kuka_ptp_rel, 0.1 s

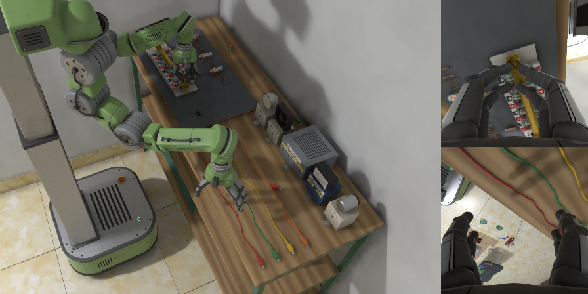R joints 52 -14 63 68 117 147 118, 331 -540 91, 0 -11 -99, 63 -77 9, 126, tips 18 -74 147, 18 74 147, -18 74 147, -18 -74 147. L joints -24 -8 59 65 114 155 120, 465 30 78, 0 1 -100, -95 30 0, 8, tips 19 12 146, 18 -12 147, -18 -12 146, -18 11 147. Torso joints 743. Base. Camera -49 -1109 1206, 33 52 -78, 88 -47 6

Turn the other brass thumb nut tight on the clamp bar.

L: PTP_REL {A1 -0.03, A2 0.61, A3 -2.24, A4 1.80, A5 -0.57, A6 0.64, A7 4.94}
